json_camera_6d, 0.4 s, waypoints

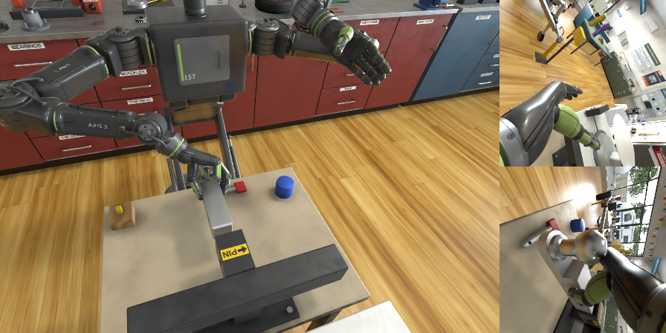R -100 68 728, 22 96 17, 90 -27 34, 43, tips 23 17 124, 25 76 126, 8 75 126, -10 43 56, -22 41 51. L 234 -219 575, -5 77 -64, -93 -28 -26, 96, tips 15 12 123, 21 -106 124, 4 -106 125, -13 -107 122, -28 -104 102. Base. Camera 1427, 5 -71 -70
{"right": {"position": [-0.100, 0.068, 0.728], "rotation": [-0.369, -0.080, 0.926, 0.903, -0.268, 0.337], "gripper": 0.043, "thumb": [0.023, 0.017, 0.124], "index": [0.025, 0.076, 0.126], "middle": [0.008, 0.075, 0.126], "ring": [-0.010, 0.043, 0.056], "little": [-0.022, 0.041, 0.051]}, "left": {"position": [0.234, -0.219, 0.575], "rotation": [0.373, -0.575, -0.729, -0.926, -0.276, -0.256], "gripper": 0.096, "thumb": [0.015, 0.012, 0.123], "index": [0.021, -0.106, 0.124], "middle": [0.004, -0.106, 0.125], "ring": [-0.013, -0.107, 0.122], "little": [-0.028, -0.104, 0.102]}, "base": [0.000, 0.000, 0.000]}

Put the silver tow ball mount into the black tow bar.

{"right": {"position": [-0.069, 0.111, 0.676], "rotation": [-0.379, -0.056, 0.924, 0.898, -0.263, 0.352], "gripper": 0.028, "thumb": [0.021, 0.065, 0.104], "index": [0.022, 0.050, 0.118], "middle": [0.006, 0.051, 0.116], "ring": [-0.011, 0.043, 0.056], "little": [-0.021, 0.041, 0.052]}, "left": {"position": [0.235, -0.219, 0.575], "rotation": [0.372, -0.575, -0.728, -0.926, -0.276, -0.256], "gripper": 0.096, "thumb": [0.015, 0.012, 0.123], "index": [0.021, -0.106, 0.124], "middle": [0.004, -0.106, 0.125], "ring": [-0.013, -0.107, 0.122], "little": [-0.028, -0.104, 0.102]}, "base": [0.000, 0.000, 0.000]}
